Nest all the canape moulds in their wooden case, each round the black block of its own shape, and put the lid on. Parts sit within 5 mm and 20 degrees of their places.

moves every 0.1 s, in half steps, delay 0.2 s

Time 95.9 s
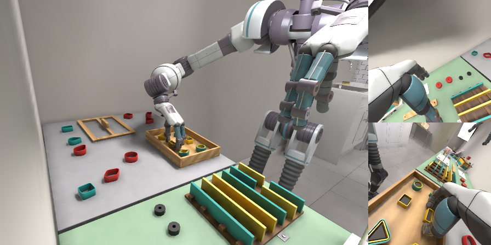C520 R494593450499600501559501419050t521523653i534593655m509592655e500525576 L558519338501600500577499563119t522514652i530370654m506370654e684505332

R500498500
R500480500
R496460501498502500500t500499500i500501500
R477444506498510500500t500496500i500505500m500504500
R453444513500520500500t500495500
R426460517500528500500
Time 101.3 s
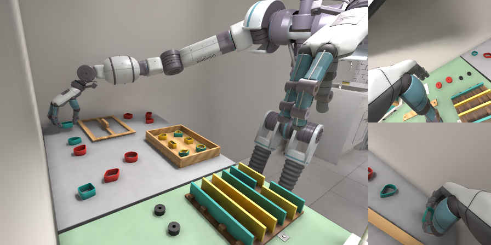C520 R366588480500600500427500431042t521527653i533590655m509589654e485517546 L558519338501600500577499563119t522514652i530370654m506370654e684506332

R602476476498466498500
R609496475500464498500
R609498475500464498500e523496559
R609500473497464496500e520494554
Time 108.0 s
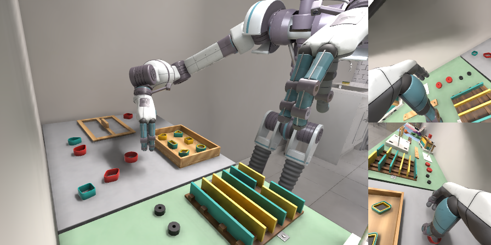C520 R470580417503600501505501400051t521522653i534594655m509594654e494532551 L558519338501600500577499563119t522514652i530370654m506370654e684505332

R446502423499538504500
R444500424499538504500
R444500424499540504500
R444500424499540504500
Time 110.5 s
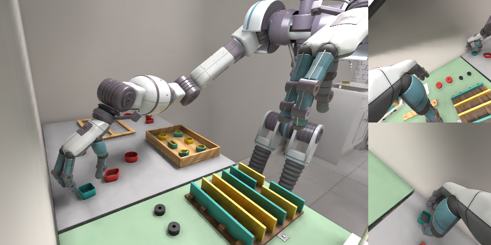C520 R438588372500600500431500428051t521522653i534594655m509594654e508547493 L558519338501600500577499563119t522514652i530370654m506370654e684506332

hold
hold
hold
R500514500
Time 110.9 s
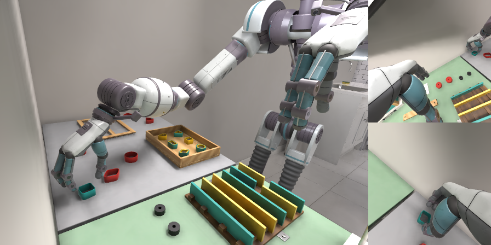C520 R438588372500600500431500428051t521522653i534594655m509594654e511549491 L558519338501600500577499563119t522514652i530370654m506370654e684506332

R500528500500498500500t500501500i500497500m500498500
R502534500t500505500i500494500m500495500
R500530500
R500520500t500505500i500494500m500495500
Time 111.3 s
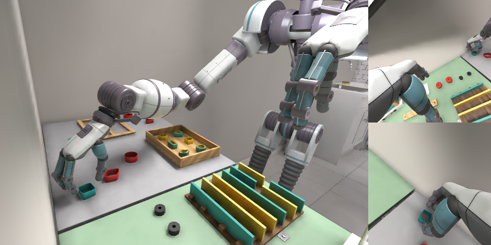C520 R438592372500600500432500427050t521523653i534592655m509593654e511550491 L558519338501600500577499563119t522514652i530370654m506370654e684506332

R500512500t500504500i500495500m500495500
R500504500t500504500m500495500
Rt500501500m499500500
Rt500503499i500498499m500500499
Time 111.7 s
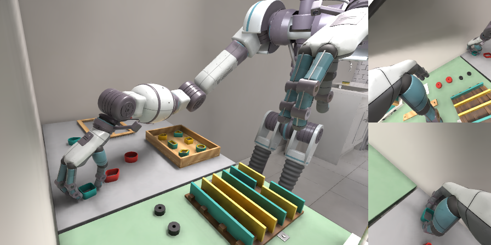C520 R438596372500600500432500427038t521528653i534585655m509587654e512550491 L558519338501600500577499563119t522514652i530370654m506370654e684506332

Rt501507499i499496499m500498499
Rt501509498i499495499m500496499
hold
R500496500t501509498i500494499m500496499
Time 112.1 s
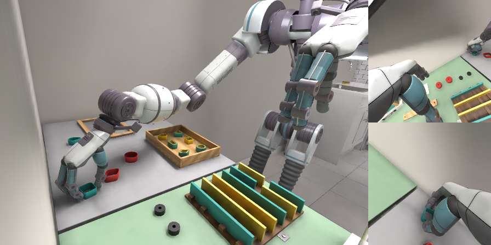C520 R438596372500600500432500427036t521529653i534584655m509586654e512550491 L558519338501600500577499563119t522514652i530370654m506370654e684506332

R500476500
R503450504500496500500
R515430520500484500500
R533430542500472500500
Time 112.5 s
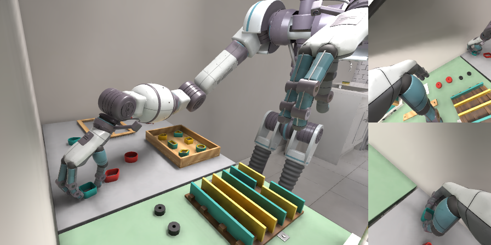C520 R438593372500600500432500427035t521530653i534584655m509586654e511550491 L558519338501600500577499563119t522514652i530370654m506370654e684506332

R552450565500466498500
R565474579500466498500
R570494586500464498500
R572500586502464498500
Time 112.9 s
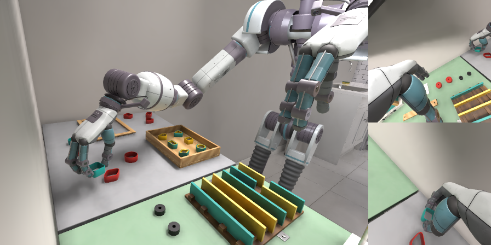C520 R446580382499600499448499415035t521530653i534584655m509586654e509552507 L558519338500600500577499563119t522514652i530370654m506370654e684506332

R572502588501464496500
R572502586501464496500
R572502588501464496500
R572502588502464498500
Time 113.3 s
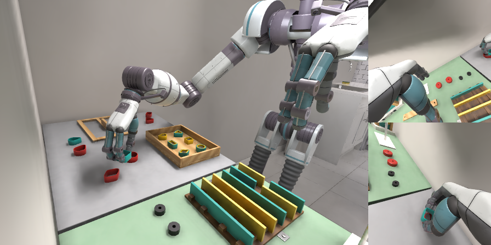C520 R461579401499600499472499404035t521530653i534584655m509586654e510555530 L558519338500600500577499563119t522514652i530370654m506370654e684506332

R572502588502464498500
R572502586501464496500
R572502586501464496500
R572504586501464496500
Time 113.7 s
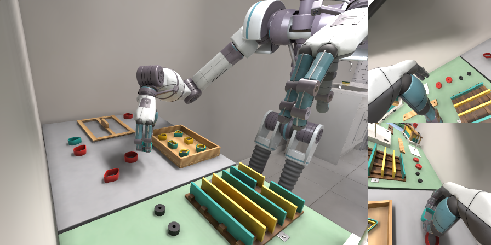C520 R474579417498600499494499400035t521530653i534584655m509586654e512554546 L558519338500600500577499563119t522514652i530370654m506370654e684506332

R572504588501464496500
R572502588502464498500
R572500586502464498500
R572502586502464498500
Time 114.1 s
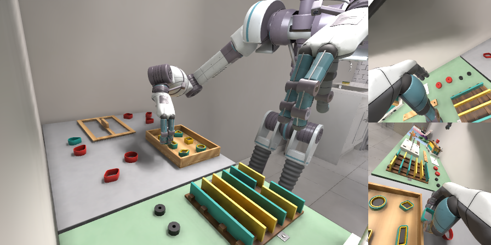C520 R491580438499600499523499403035t521530653i534584655m509586654e515547570 L558519338500600500577499563119t522514652i530370654m506370654e684506332

R570506584501464496500
R563508579501468496500
R550512561502474498500
R535518541502480498500
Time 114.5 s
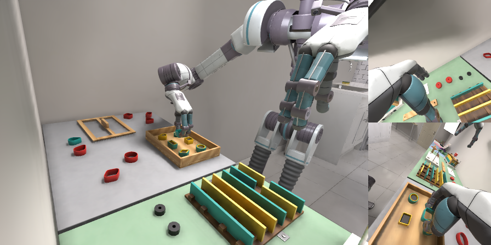C520 R506580456499600499548499412035t521530653i534584655m509586654e518538587 L558519338500600500577499563119t522514652i530370654m506370654e684506332

R517518520
R505512505
R500506500
hold
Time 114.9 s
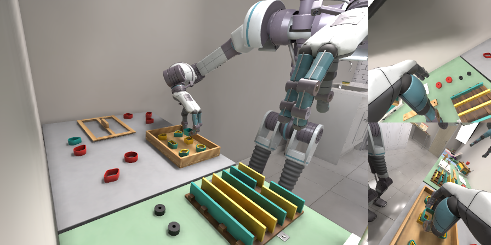C520 R512583464500600499557499418035t521530653i534584655m509586654e519535591 L558519338501600500577499563119t522514652i530370654m506370654e684506332

hold
R502510498500506500500
R503520495500512500500
R504520497e516514502
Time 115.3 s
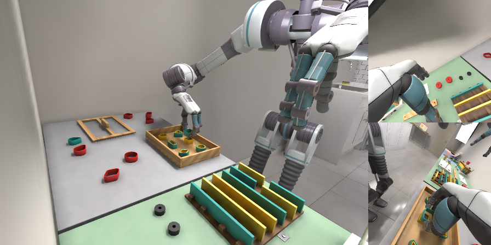C520 R512583463500600499557499418035t521530653i534584655m509586654e519535591 L558519338501600500577499563119t522514652i530370654m506370654e684506332

R502512500500504500500
R500510500
R498510500
R498514500
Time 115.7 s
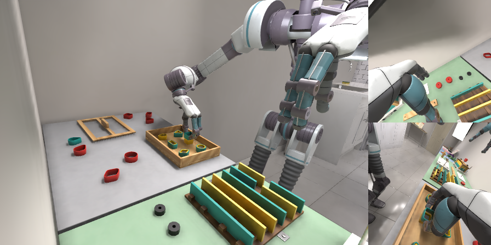C520 R512587463501600500552499415035t521530653i534584655m509586654e522538592 L558519338501600500577499563119t522514652i530370654m506370654e684505332

R500520500
R502522500t502509499m499496499
R500518500
R500512500
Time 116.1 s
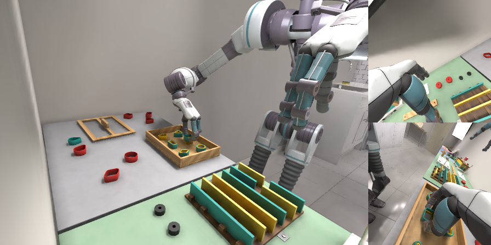C520 R512590463501600500552499415035t521530653i534584655m509586654e523539591 L558519338501600500577499563119t522514652i530370654m506370654e684505332

R500508500
hold
R500504500
hold
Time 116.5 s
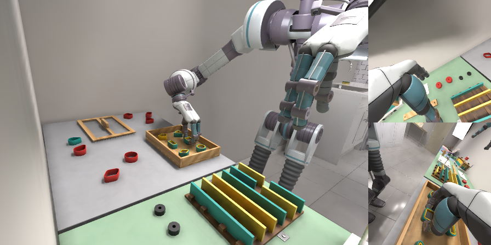C520 R512593463500600500552499415035t522529653i534584655m509585654e523539591 L558519338501600500577499563119t522514652i530370654m506370654e684505332

hold
Rt501504499i499497499m500498499
Rt499500500i500499500m500499500
Rt500499500i500501500m500501500
hold
Rt500499500i500502500m500502500
Rm500502500
Rt500495500i500505500m500505500
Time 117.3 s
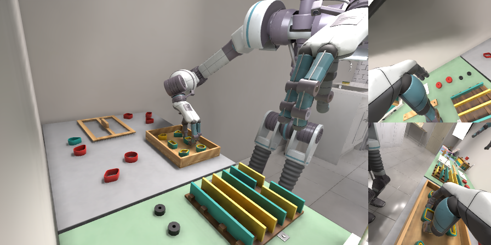C520 R512593463500600500552499415038t522528653i534585655m509586654e524539591 L558519338501600500577499563119t522514652i530370654m506370654e684506332

Ri500506500m500505500
Rt500497500
hold
R500490500
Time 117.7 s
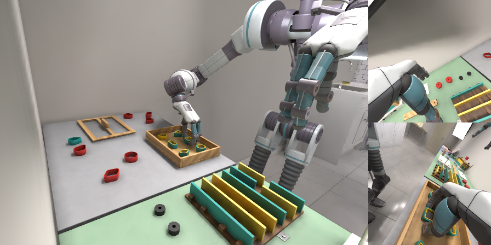C520 R512593463500600500552499415047t522524653i534591655m509591654e524540591 L558519338501600500577499563119t522514652i530370654m506370654e684505332

R500470500
R494454499500506500500t500501500
R486448498500518500500
R469456497500528500500
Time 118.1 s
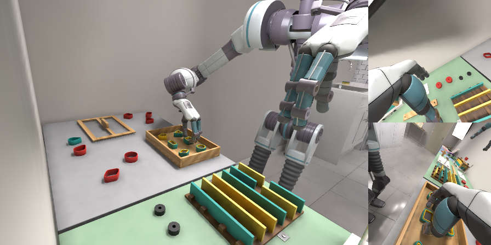C520 R512588463500600500551499414048t522524653i534592655m509592654e522538592 L558519338501600500577499563119t522514652i530370654m506370654e684505332

R455470495500534500500
R445484494500538500500
R443492495500540500500
R442496493500538500500
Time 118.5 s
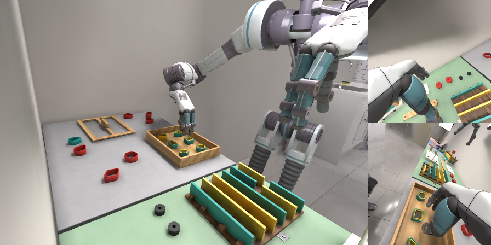C520 R503581462501600500529500404047t522524653i534592655m509592654e522535594 L558519338501600500577499563119t522514652i530370654m506370654e684505332

R442500493498538502500e511518494
R442500493498538502500e513522492
R443502495500538502500e510522488
R440498493500538502500
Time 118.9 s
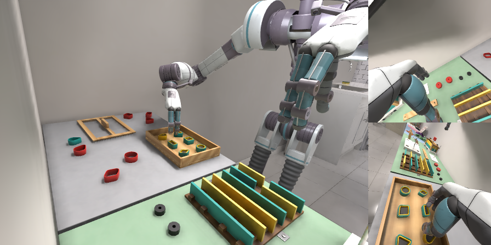C520 R491580460501600499500499400047t522524653i534592655m509592654e523538593 L558519338501600500577499563119t522514652i530370654m506370654e684506332

R442502493500538502500
R442502493500540502500
R442500493500540502500
R442500493500538502500
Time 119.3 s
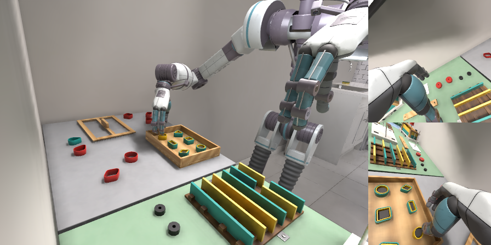C520 R478580459501600499472500404047t522524653i534592655m509592654e524543588 L558519338501600500577499563119t522514652i530370654m506370654e684506332

R443500495500538502500
R443502495500538502500
R442500493500538502500
R440500493500538502500
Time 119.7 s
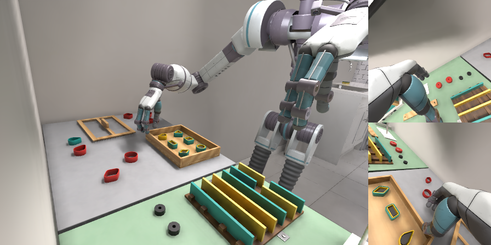C520 R467580458501600499449500414047t522524653i534592655m509592654e525547583 L558519338501600500577499563119t522514652i530370654m506370654e684506332

R440500493500538502500
R442502493502538502500
R442500493502538502500
R442500493502538502500
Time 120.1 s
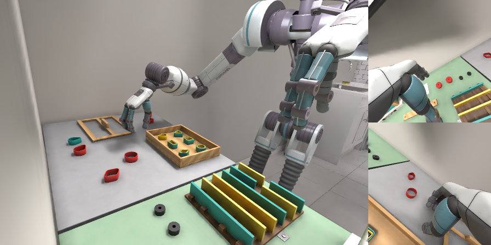C520 R453580456501600499425500434047t522524653i534592655m509592654e524554572 L558519338501600500577499563119t522514652i530370654m506370654e684506332

R442500491500540502500
R442500491500540502500
R442502493502538502500
R440500493502538502500
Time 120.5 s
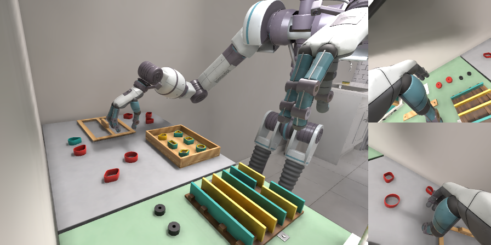C520 R440580454501600499409500459047t522524653i534592655m509592654e522559559 L558519338501600500577499563119t522514652i530370654m506370654e684506332

R440500493502538502500
R442500493502538502500
R444502490502538502500
R442502491502538502500
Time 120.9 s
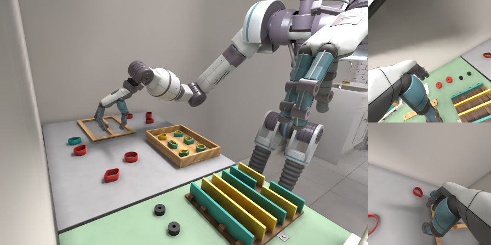C520 R429580453501600499402501483047t522524653i534592655m509592654e520560549 L558519338501600500577499563119t522514652i530370654m506370654e684506332

R442500493502538502500
R442500493502538502500
R442500493502538502500
R442500491502538502500
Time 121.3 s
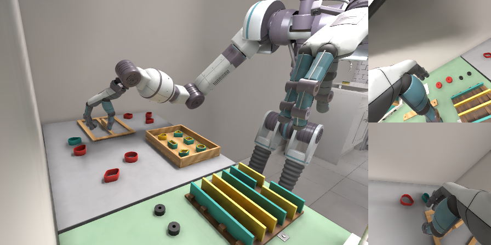C520 R415580451501600499401501515047t522524653i534592655m509592654e514559531 L558519338501600500577499563119t522514652i530370654m506370654e684506332

R442500491500538502500
R442502493502538502500
R442506493502538502500
R442510491502538502500
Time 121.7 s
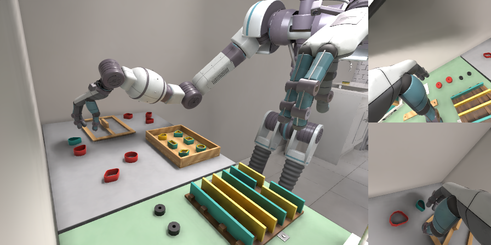C520 R402580450500600499409501542047t522524653i534592655m509592654e509554516 L558519338501600500577499563119t522514652i530370654m506370654e684506332

R444516492502538502500
R456524493502534502500
R475536496502524502500
R490534498500514502500
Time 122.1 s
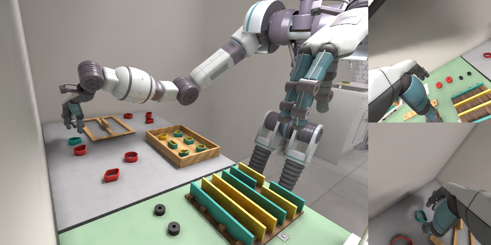C520 R391584448500600500424500565047t522524653i534592655m509592654e503544500 L558519338501600500577499563119t522514652i530370654m506370654e684506332

R496518501
hold
hold
hold
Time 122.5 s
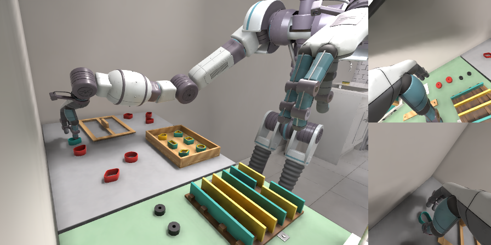C520 R389588448500600500429500570047t522524653i534592655m509592654e503543497 L558519338501600500577499563119t522514652i530370654m506370654e684506332

hold
hold
R500516500
R500530500500498498500t500502500i500497500m500499501
R500538498t500505500i500494500m500496501
